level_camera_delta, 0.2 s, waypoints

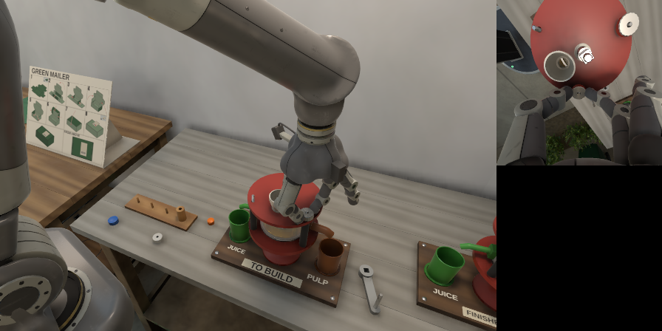R 106 431 408, 3 100 2, 84 -4 54, 20, tips 0 -24 175, 30 105 172, 0 20 177, -30 98 175. Base. Camera 658, -2 61 79, 100 3 0

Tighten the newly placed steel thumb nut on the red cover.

R500501500500513500485t500521492i500503498m500468484r500500500 B500500500
